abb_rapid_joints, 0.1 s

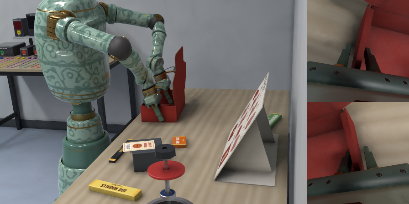R joints 83 23 -125 102 61 -68 -56, 437 -110 25, 35 0 -94, -1 -100 -1, 30. L joints 83 28 -125 105 59 -67 -59, 436 138 26, 35 0 -94, 0 -100 0, 34. Torso joints 375. Base. Camera 832 -1850 686, -23 92 -31, 97 22 -7
T_ROB_R: MoveAbsJ [82.9,22.9,-125.0,102.4,60.5,-67.7,-56.4], vmax, fine, tool0;
T_ROB_R: g_MoveTo 29.6;
T_ROB_L: MoveAbsJ [82.8,27.6,-125.0,104.6,58.8,-67.1,-59.4], vmax, fine, tool0;
T_ROB_L: g_MoveTo 34.1;
Set_torso [374.9];
Set_base [0.0,0.0,0.0];

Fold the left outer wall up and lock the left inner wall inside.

T_ROB_R: MoveAbsJ [83.2,23.5,-124.8,104.4,58.5,-69.9,-53.7], vmax, fine, tool0;
T_ROB_R: g_MoveTo 34.1;
T_ROB_L: MoveAbsJ [83.1,28.0,-124.6,106.4,57.3,-69.6,-56.5], vmax, fine, tool0;
